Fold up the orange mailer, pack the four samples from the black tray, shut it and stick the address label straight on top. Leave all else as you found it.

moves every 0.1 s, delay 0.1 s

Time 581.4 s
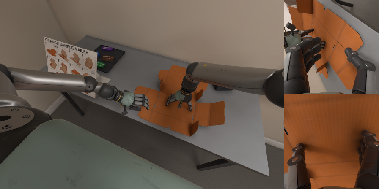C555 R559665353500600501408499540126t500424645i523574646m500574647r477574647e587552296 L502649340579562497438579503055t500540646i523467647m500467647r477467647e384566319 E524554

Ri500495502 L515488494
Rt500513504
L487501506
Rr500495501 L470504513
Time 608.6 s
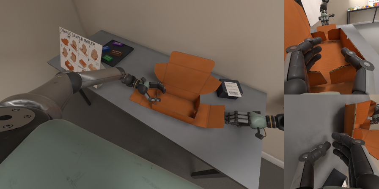C555 R622659323428562532444421525003t500489645i523509647m500509647r477509646e635564243 L527647357588509453452522415045t500532645i523469647m500468647r477467647e424591335 E524554

hold
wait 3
R499499499
R499499498
hold
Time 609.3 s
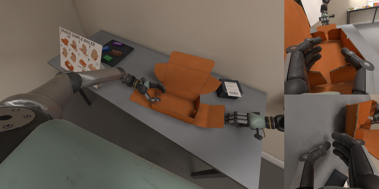C555 R622659323428562532444421525003t500489645i523509647m500509647r477509646e635564243 L527647357588509453452522415045t500532645i523469647m500468647r477467647e424591335 E524554

hold
L498504499
L497509499500499498500
R497500501 L495515498
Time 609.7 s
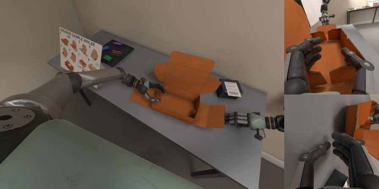C555 R622659323428562532444421525003t500489645i523509647m500509647r477509646e635564243 L527647357588508453453522415045t500532645i523469647m500468647r477467647e424591335 E524554

R485505506 L495515497
R473509512 L496515496
R469509514
R470506514
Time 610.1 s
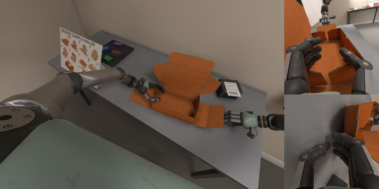C555 R615661327428562532444421525003t500489645i523509647m500509647r477509646e634566245 L526647358588508453453522415041t500527644i523469647m500468647r477468647e425591335 E524554

R475502511 L497514497500499498500
R480496509t500498500i500502500m500502500r500502500
R486489506t500495500i500506500m500506500r500506500
R491483505t500492500i500509500m500509500r500509500
